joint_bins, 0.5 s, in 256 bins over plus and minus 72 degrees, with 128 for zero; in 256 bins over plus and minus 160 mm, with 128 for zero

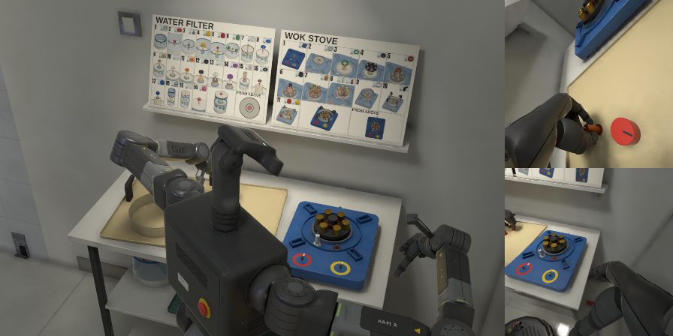R joints 81 52 -75 97 -76 61 -163, 478 -136 200, -35 36 -87, 83 55 -11, 96, tips 15 -12 123, 21 106 124, 4 106 125, -13 107 122, -28 104 102. L joints 89 94 -115 86 128 -32 -74, 374 577 32, 12 17 -98, -81 58 0, 4, tips 15 -33 124, 16 -61 125, 7 -44 74, -10 -40 66, -21 -39 60. Torso joints 297. Base. Camera -543 -887 1309, 48 68 -56, 82 -57 0

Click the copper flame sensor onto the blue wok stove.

128 128 128 128 128 128 128 255 128 128 128 128 128 128 128 128 128 128 128 128 128 128 128 128 128 128 128 128 128 128 0 129 118 124 130 137 125 128 128 126 128 128 126 129 128 126 128 128 128 128
